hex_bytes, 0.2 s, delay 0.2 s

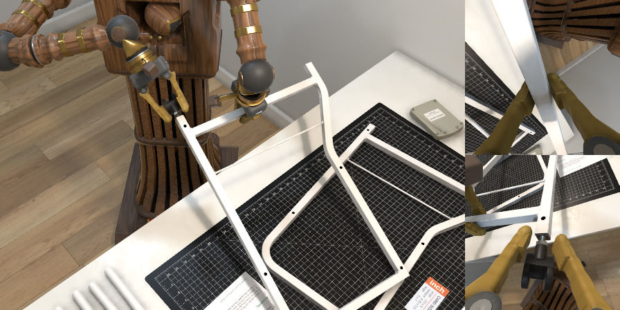R -122 859 865, 53 73 -44, -85 44 -29, 30. L 38 901 902, -10 91 39, -50 -39 78, 12. Camera 1878, 1 76 65, 100 -1 0

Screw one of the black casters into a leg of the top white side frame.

8087F37FE73E7FD69FB08800800800800800800FFF
